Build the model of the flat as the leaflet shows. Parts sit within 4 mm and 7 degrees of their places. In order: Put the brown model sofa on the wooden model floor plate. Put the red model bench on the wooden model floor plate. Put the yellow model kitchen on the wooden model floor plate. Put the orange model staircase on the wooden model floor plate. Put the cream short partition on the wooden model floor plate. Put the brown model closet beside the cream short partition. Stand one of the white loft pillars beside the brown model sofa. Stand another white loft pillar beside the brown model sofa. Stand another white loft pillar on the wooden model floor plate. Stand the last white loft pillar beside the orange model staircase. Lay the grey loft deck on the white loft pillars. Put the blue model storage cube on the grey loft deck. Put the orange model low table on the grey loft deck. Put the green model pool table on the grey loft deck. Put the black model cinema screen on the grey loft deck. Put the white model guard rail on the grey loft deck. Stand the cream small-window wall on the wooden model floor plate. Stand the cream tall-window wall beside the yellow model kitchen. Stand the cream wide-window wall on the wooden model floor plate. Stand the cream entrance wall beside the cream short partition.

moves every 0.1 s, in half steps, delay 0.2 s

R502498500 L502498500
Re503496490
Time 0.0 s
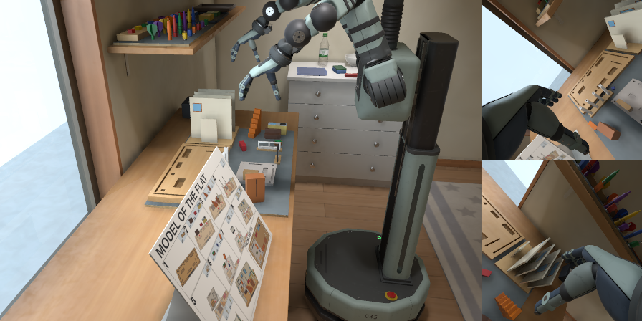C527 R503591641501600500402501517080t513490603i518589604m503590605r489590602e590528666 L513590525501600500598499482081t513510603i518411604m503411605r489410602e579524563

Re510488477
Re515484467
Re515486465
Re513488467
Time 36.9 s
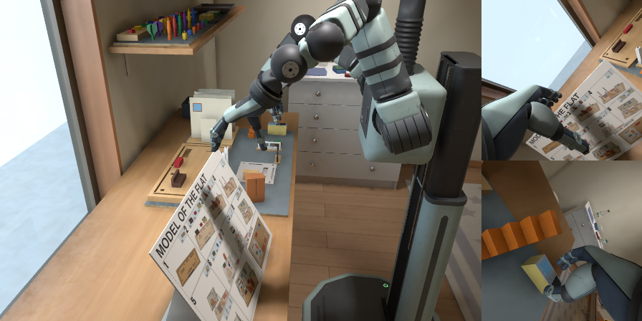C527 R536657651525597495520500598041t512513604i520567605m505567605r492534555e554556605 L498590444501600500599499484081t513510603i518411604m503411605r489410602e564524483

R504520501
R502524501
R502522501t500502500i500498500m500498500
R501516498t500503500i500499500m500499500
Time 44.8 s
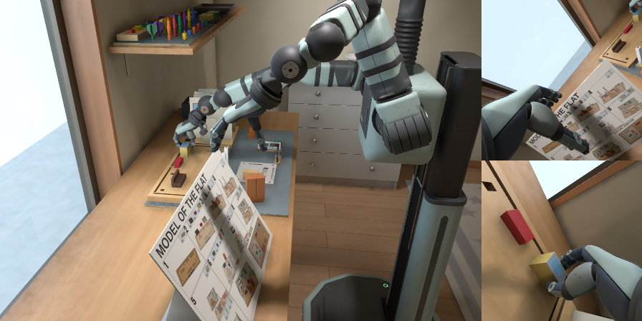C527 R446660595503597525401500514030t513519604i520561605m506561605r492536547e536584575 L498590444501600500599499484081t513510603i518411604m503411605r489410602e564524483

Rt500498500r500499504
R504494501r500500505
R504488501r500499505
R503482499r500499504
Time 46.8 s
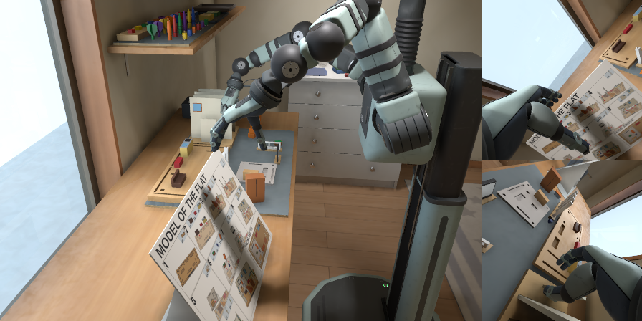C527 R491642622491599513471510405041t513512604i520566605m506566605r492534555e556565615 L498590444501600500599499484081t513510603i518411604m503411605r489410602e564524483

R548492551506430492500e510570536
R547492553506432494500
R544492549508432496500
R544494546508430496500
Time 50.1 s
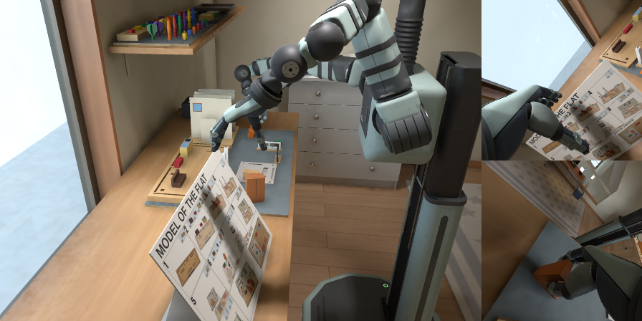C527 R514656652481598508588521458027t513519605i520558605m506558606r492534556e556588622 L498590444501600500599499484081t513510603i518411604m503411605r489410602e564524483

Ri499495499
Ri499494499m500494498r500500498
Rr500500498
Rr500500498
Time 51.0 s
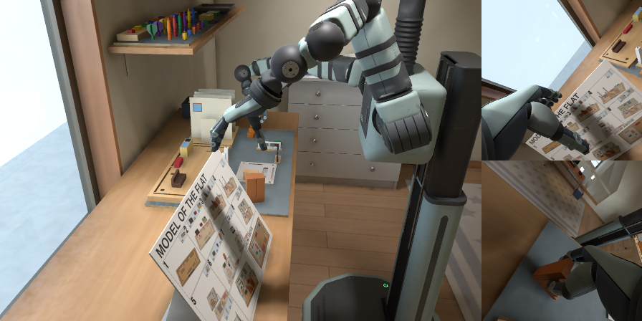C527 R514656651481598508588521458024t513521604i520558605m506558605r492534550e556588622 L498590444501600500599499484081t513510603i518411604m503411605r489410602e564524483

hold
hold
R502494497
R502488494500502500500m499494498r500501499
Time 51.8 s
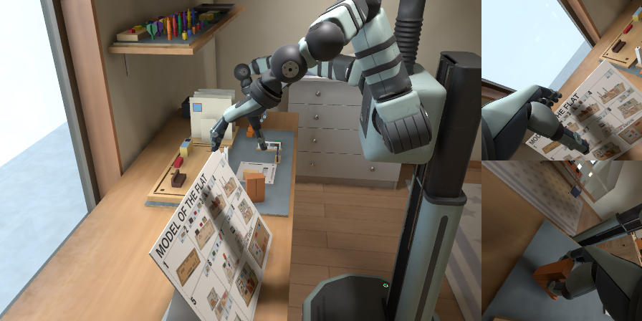C527 R513654648482598510585521451024t513521604i520558605m505558605r492536547e555585621 L498590444501600500599499484081t513510603i518411604m503411605r489410602e564524483

R461480411500564500500
R458482407498568499500
R458484407498570499500
R457484406499572502500
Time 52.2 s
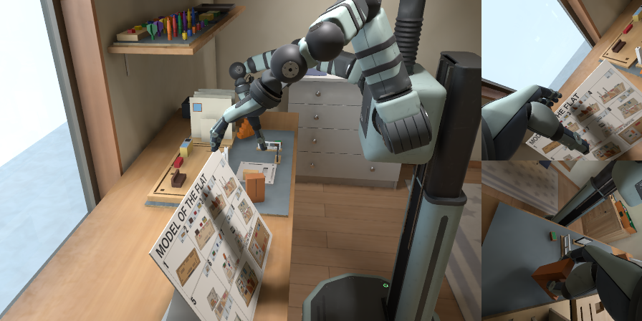C527 R505650631489598517554520418024t513521604i520558605m505558605r492536547e553575616 L498590444501600500599499484081t513510603i518411604m503411605r489410602e564524483

R460484408499570502500
R458484407498570499500
R459486410498570499500
R460488413499570502500
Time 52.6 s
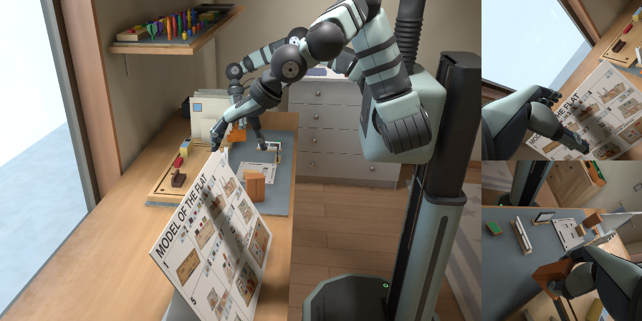C527 R495647611500598519505519402024t513521604i520558605m505558605r492536547e551564607 L498590444501600500599499484081t513510603i518411604m503411605r489410602e564524483

R458490415499570502500
R458490415500572500500
R460490416500572500500
R461490418499570502500
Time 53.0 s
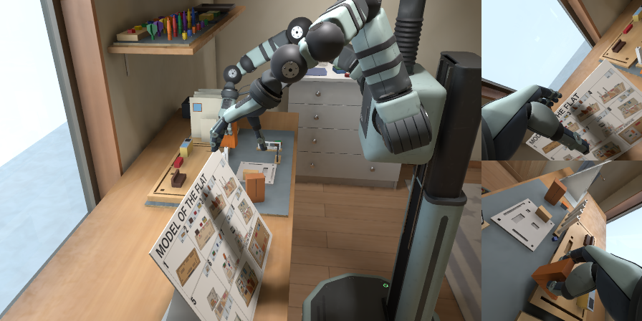C527 R486645592510598517454520413024t513521604i520558605m505558605r492536547e550555598 L498590444501600500599499484081t513510603i518411604m503411605r489410602e564524483

R461494421499570502500
R463496425500570500500
R464498428500570500500
R466502432499570502500
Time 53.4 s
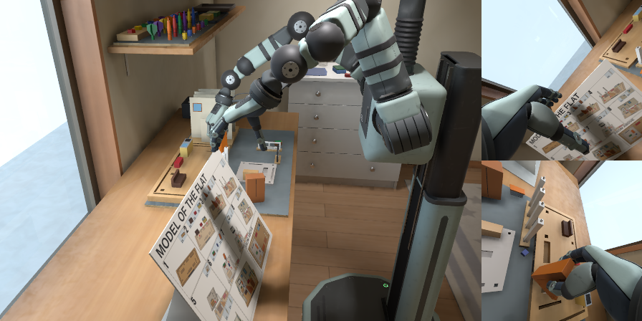C527 R478645575517598510416520449024t513521604i520558605m505558605r492536547e548551586 L498590444501600500599499484081t513510603i518411604m503411605r489410602e564524483

R471506440499568502500
R473510446500564500500t499511497
R481518461500552500500
R489522476499534502500
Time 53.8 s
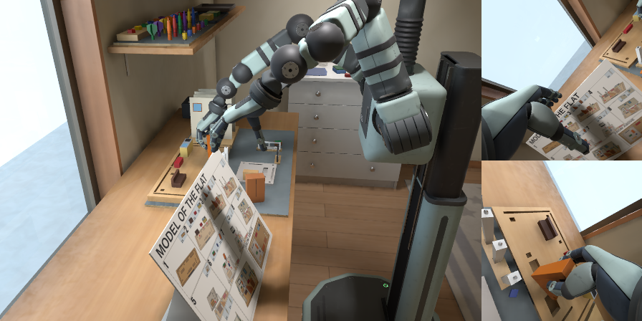C527 R471646561520598500402520496024t512521604i519558605m505558605r492536547e545553572 L498590444501600500599499484081t513510603i518411604m503411605r489410602e564524483

R497514491499518502500
hold
hold
Rt502511498
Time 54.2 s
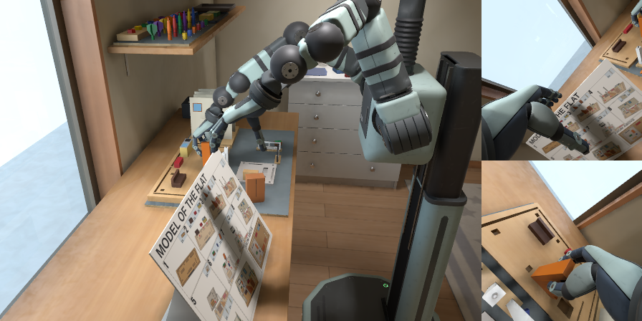C527 R469650557519598497403519512024t511521604i519558605m505558605r492536547e544556568 L498590444501600500599499484081t513510603i518411604m503411605r489410602e564524483

hold
hold
R501500503
R501500506
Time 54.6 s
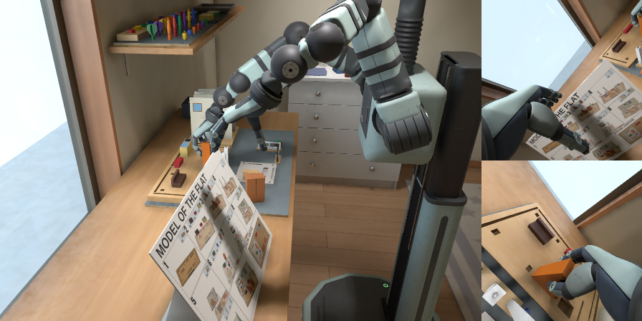C527 R469650557519598497403519512024t512521604i519558605m505558605r492536547e544556568 L498590444501600500599499484081t513510603i518411604m503411605r489410602e564524483

hold
hold
hold
R503500499503500502500
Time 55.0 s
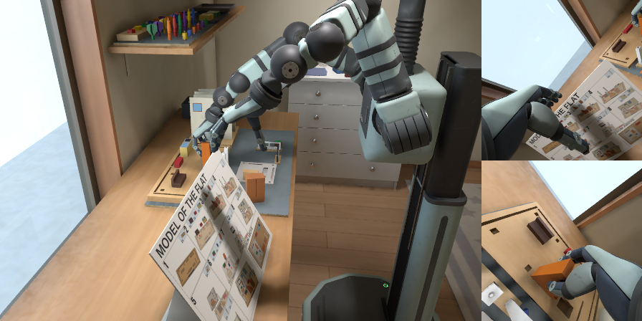C527 R469650558519598497403519512024t512521604i519558605m505558605r492536547e543556569 L498590444501600500599499484081t513510603i518411604m503411605r489410602e564524483

R506504499508502503500
R506506499
R503506499
R502508501
R502508501
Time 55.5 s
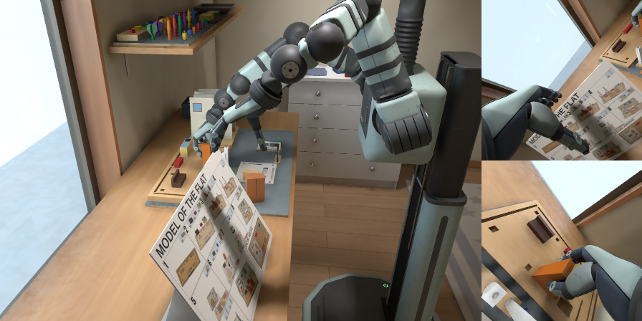C527 R469651558518598500402518513024t512521604i519558605m505558605r492536547e543557567 L498590444501600500599499484081t513510603i518411604m503411605r489410602e564524483

R502504501
hold
R504500501
hold
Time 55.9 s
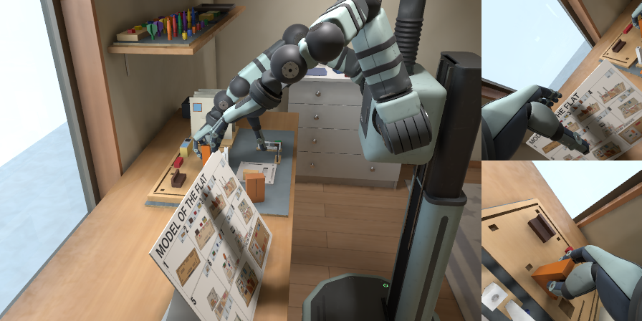C527 R469652558518598500402518513024t512521604i519558605m505558605r492536547e543558566 L498590444501600500599499484081t513510603i518411604m503411605r489410602e564524483

hold
R502500501t501508498i500496499m500496499
Rt500503500i500498500m500499500
Rt500499500i500501500m500501500
hold
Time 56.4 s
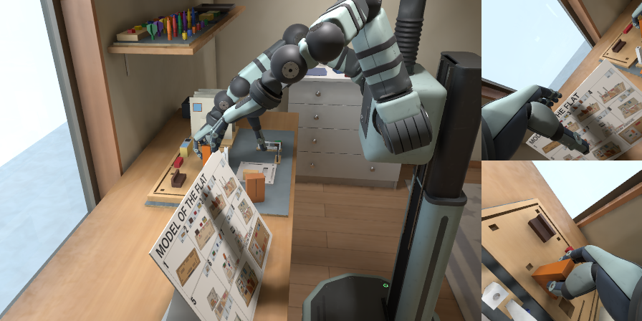C527 R469652558518598500402518513025t512520605i520558605m505558605r492536547e543558567 L498590444501600500599499484081t513510603i518411604m503411605r489410602e564524483

Ri500501500m500501500
Rt500499500i500502500m500501500
Rt500497500i500503500m500503500
Rt500495500i500504500m500505500r500499502
Rt500497500m500504500r500499504
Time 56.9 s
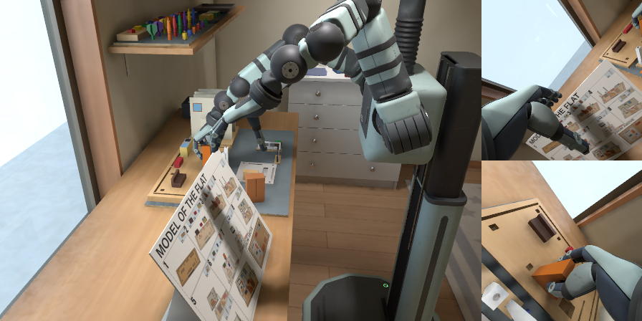C527 R469653558518598500402518513029t512518605i520560605m505559605r492536547e543558566 L498590444501600500599499484081t513510603i518411604m503411605r489410602e564524483

Rm500502500r500500505
Rt501500500r500499505
R502488501r500499504
R502478501r500499503
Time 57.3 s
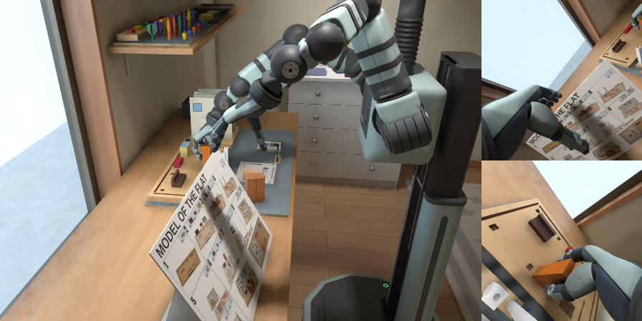C527 R469653558518598500402518513036t512515605i520563605m505564605r492535551e543558566 L498590444501600500599499484081t513510603i518411604m503411605r489410602e564524483

R503466499
R504460501r500500501
R502450501
R503450502t500502500i500498500m500498500
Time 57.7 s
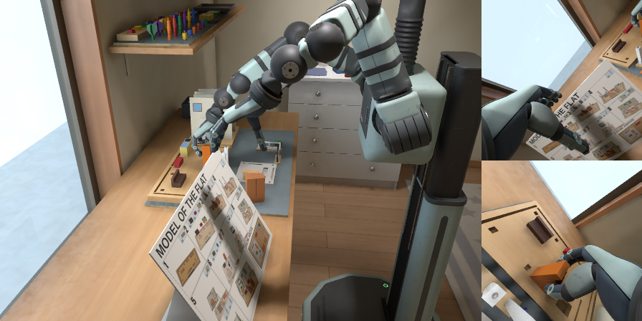C527 R469647558518598500402518513036t513515605i520563605m505564605r492534555e545554567 L498590444501600500599499484081t513510603i518411604m503411605r489410602e564524483

R507456514500506500500t500505500i500495500m500495500
R514466533500514500500t500505500i500495500m500495500
R520470559500524500500t500505500i500494500m500495500
R526470580500534500500t500505500i500494500m500495500
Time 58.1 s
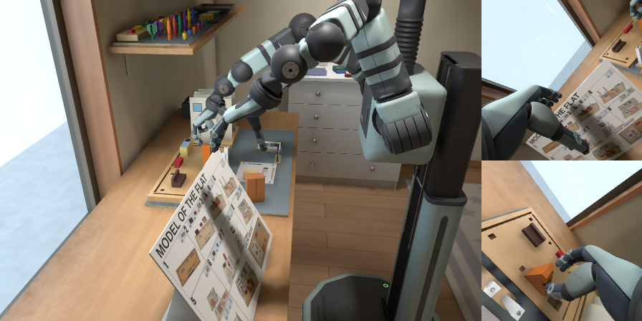C527 R470638560518598499403518516030t513518605i520560606m505561605r492534555e548548568 L498590444501600500599499484081t513510603i518411604m503411605r489410602e564524483

R531470590500538500500t500505500m500495500
R533472594500540500500t500502499i500498499m500498499
R533476594500540500500t500507498i500496499m500497499r500500499
R530478588500536500500t500499500i501500500m501500500r500500501
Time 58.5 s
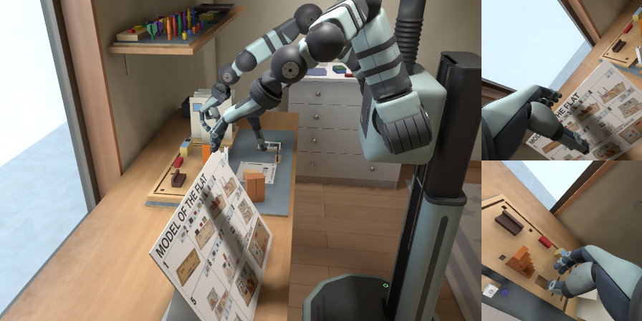C527 R475632577517598495410518540018t513523605i520554606m505555605r492534555e553542575 L498590444501600500599499484081t513510603i518411604m503411605r489410602e564524483

R524482569500528500500t500502500i500499500m500498500r500500499
R518488545501520498500t500506499i499497499m500497499r500500498
R511492524t501510497i499495498m499495498
R504496508500502500500t500498501i500502501m500501501r500500501
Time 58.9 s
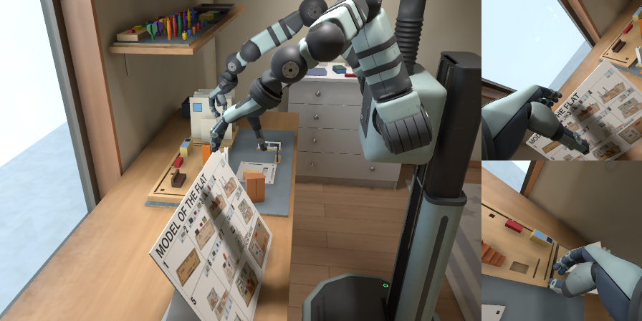C527 R481628594515598491422518560014t513526604i520552605m505553605r492534555e556539580 L498590444501600500599499484081t513510603i518411604m503411605r489410602e564524483

hold
hold
hold
Rm500501500
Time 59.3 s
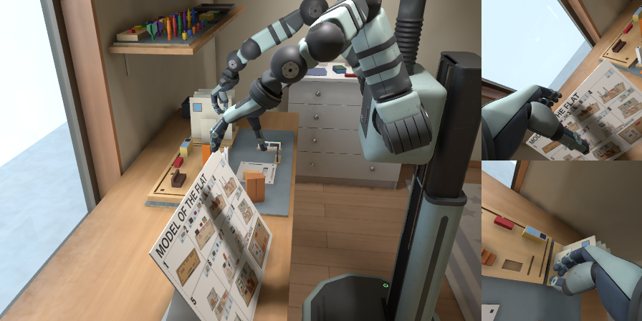C527 R481627596515598491424518562013t513527604i520553605m505553605r492534555e556539581 L498590444501600500599499484081t513510603i518411604m503411605r489410602e564524483

hold
R502500497
hold
hold
R502498501
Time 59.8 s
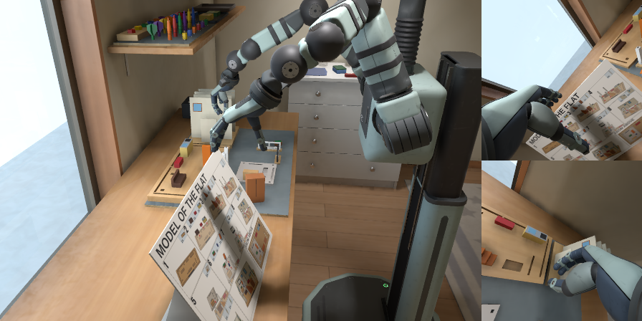C527 R481627595516598491424518562015t513525605i520553606m505554605r492534555e556539580 L498590444501600500599499484081t513510603i518411604m503411605r489410602e564524483

hold
B501503505
B502512518
B503524536
B503535551
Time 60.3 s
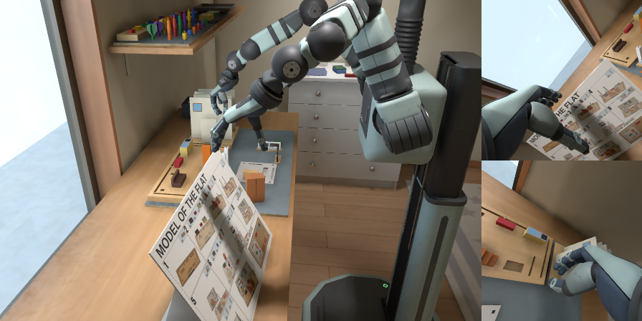C527 R479627592516598490422518561015t513525605i520553606m505554605r492534555e554539577 L499589441501600500599499486081t513510603i518411604m503411605r489410602e564524480

B504541560
B504541560
B504535553
B503525538
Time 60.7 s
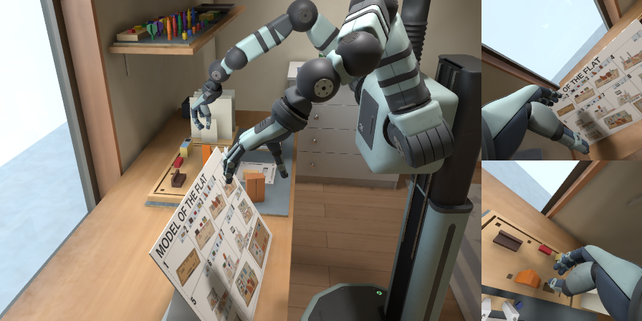C527 R464627548517598494413518547015t513525605i520553606m505554605r492534555e541539549 L509590403501600501600499503081t513510603i518411604m503411605r489410602e567524455

B502513521
hold
hold
hold
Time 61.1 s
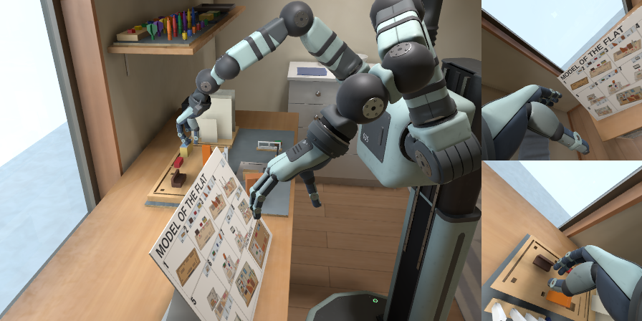C527 R460627531517598495410518540015t513525605i520553606m505554605r492534555e537539537 L517590389501600501599499511081t513510603i518411604m503411605r489410602e570524445

hold
hold
hold
hold
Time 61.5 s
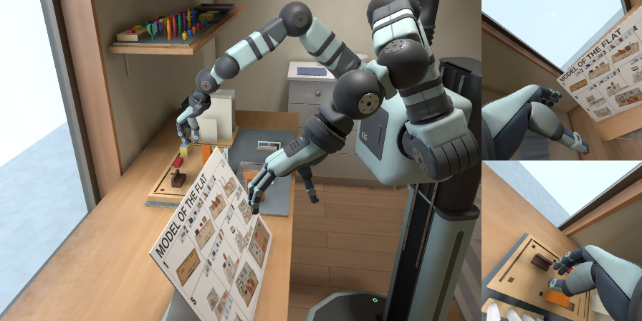C527 R460627532517598495410518540015t513525605i520553606m505554605r492534555e537539537 L516590390501600501599499510081t513510603i518411604m503411605r489410602e569524445

hold
R504502529500510503500
R506504556502522506500
R509508580504532507500
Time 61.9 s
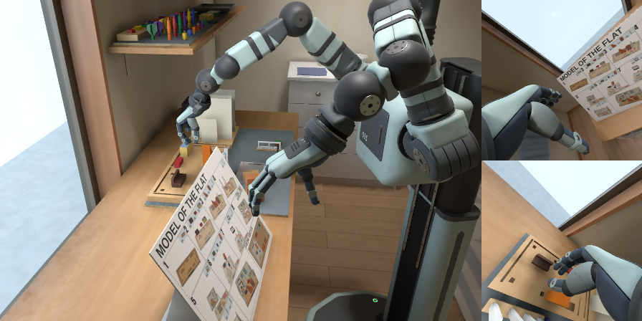C527 R460627534517598495411517543015t513525605i520553606m505554605r492534555e537539538 L516590390501600501599499510081t513510603i518411604m503411605r489410602e569524445

R510510597504540507500
R510512608505544509500
R510512611508544509500
R511512610509544508500
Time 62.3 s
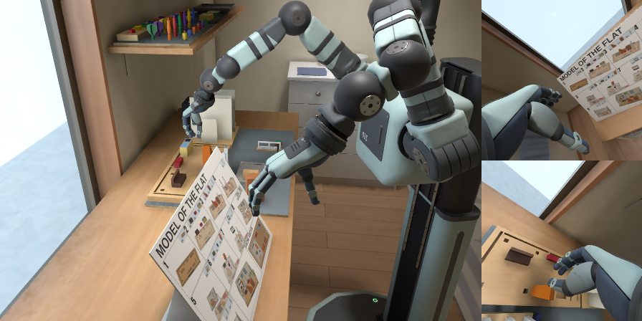C527 R462629554509599494426511566015t513525605i520553606m505554605r492534555e536540544 L516590390501600501599499510081t513510603i518411604m503411605r489410602e569524445

R510510606508544506500
R508512607508544506500
R510512608511544506500
R510512608510544505500
